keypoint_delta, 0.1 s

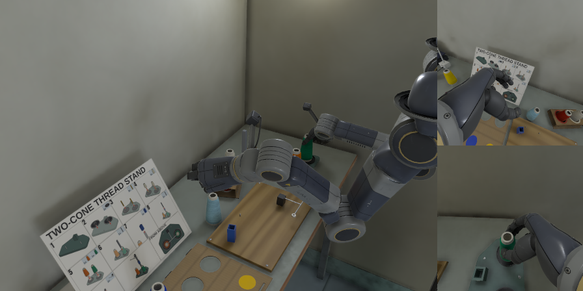R 346 768 1271, -40 81 42, 73 1 68, 32, tips 15 21 124, 24 68 125, 7 69 126, -10 42 56, -22 42 51. L -24 544 749, -6 71 70, 100 0 8, 57, tips 15 -10 124, 24 -83 126, 6 -83 125, -10 -40 66, -22 -39 59. Base. Camera 865, -1 53 85, 100 2 0

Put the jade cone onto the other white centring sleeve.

R500502500510500510489500490t501517496i499492498m499491497r500500500l500500500 L500500500505500500496500499t500500500i500500500m500500500r500500500l500500500 B500500500
